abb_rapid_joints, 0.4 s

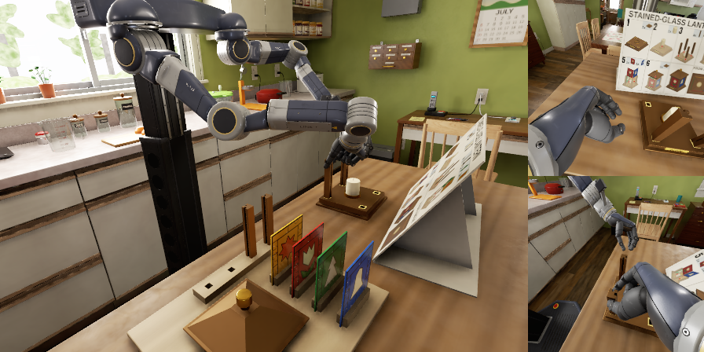R joints -6 60 -17 30 62 -97 -48, 519 26 136, -56 9 -82, 22 98 -4, 4, tips 15 31 124, 16 58 125, 6 44 69, -9 40 62, -18 35 59. L joints 63 82 -129 84 40 5 100, 551 245 98, 15 -66 -73, -97 -22 1, 16, tips 15 -31 124, 21 -62 126, 4 -62 125, -12 -63 122, -28 -65 109. Torso joints 699. Base. Camera 751 -760 439, -47 80 -39, 87 49 -5
T_ROB_R: MoveAbsJ [-6.1,59.8,-17.5,30.0,61.6,-96.7,-48.1], vmax, fine, tool0;
T_ROB_R: g_MoveTo 4.5;
T_ROB_R: Set_thumb [14.8,31.3,123.9];
T_ROB_R: Set_index [15.9,57.6,124.9];
T_ROB_R: Set_middle [6.4,44.0,69.1];
T_ROB_R: Set_ring [-9.4,40.4,61.8];
T_ROB_R: Set_little [-18.4,35.4,59.1];
T_ROB_L: MoveAbsJ [63.0,82.0,-128.9,83.6,40.0,4.7,99.5], vmax, fine, tool0;
T_ROB_L: g_MoveTo 15.8;
T_ROB_L: Set_thumb [15.1,-31.4,124.5];
T_ROB_L: Set_index [20.9,-62.1,125.6];
T_ROB_L: Set_middle [4.1,-62.3,125.2];
T_ROB_L: Set_ring [-12.4,-63.1,121.7];
T_ROB_L: Set_little [-27.7,-65.2,109.4];
Set_torso [699.4];
Set_base [0.0,0.0,0.0];

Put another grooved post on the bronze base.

T_ROB_R: MoveAbsJ [-6.3,60.0,-17.5,29.5,61.7,-96.8,-48.2], vmax, fine, tool0;
T_ROB_R: g_MoveTo 4.6;
T_ROB_R: Set_thumb [14.9,30.1,123.9];
T_ROB_R: Set_index [15.9,58.7,124.9];
T_ROB_R: Set_middle [6.4,43.9,68.8];
T_ROB_R: Set_ring [-9.5,40.5,61.2];
T_ROB_R: Set_little [-17.6,35.4,59.2];
T_ROB_L: g_MoveTo 15.6;
T_ROB_L: Set_thumb [15.2,-31.3,124.5];
T_ROB_L: Set_index [21.0,-62.3,125.7];
T_ROB_L: Set_middle [4.1,-61.9,125.4];
T_ROB_L: Set_ring [-12.4,-63.0,121.7];
Set_base [0.0,0.1,0.0];
